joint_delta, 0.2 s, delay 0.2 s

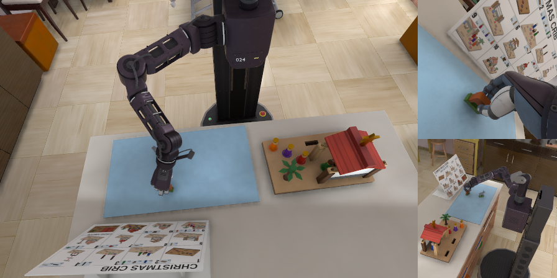R joints 101 57 -122 92 53 -56 62, 566 -359 793, -6 -24 -97, 97 -23 0, 14, tips 13 24 104, 20 51 105, 5 50 106, -8 34 55, -18 33 50. Torso joints 537. Base. Camera 831 -161 1597, -48 -3 -87, 7 99 -7

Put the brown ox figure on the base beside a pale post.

R508502503503508493492486t502522493i498490496m500492495r500500497l500500498 B500500500
